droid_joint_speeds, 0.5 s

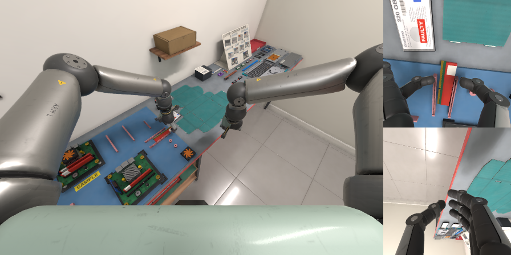R joints 104 31 -122 115 -72 -22 112, 538 -212 130, 36 -21 -91, 50 86 0, 5, tips 0 -12 145, 23 10 146, 0 11 147, -23 11 146. L joints 97 14 -131 77 -54 13 -159, 599 142 41, 2 4 -100, -70 -72 -4, 44, tips 0 32 129, 23 -103 129, 0 -30 131, -23 -101 130. Torso joints 775. Base. Head 0 54. Camera 129 0 691, 58 0 -81, 0 -100 0

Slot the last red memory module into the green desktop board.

[0.00, 0.00, 0.00, 0.00, 0.00, 0.00, 0.00, 0.96, 0.000, 0.000, 0.000, 0.000, 0.000, 0.000, 0.000, 0.000, 0.000, 0.000, 0.000, 0.000, -0.03, 0.00, -0.01, -0.03, 0.03, 0.00, -0.03, 0.65, 0.000, 0.000, 0.000, 0.000, 0.000, 0.000, 0.000, 0.000, 0.000, 0.000, 0.000, 0.000, 0.000, 0.000, 0.000, 0.000, 0.00, 0.00]
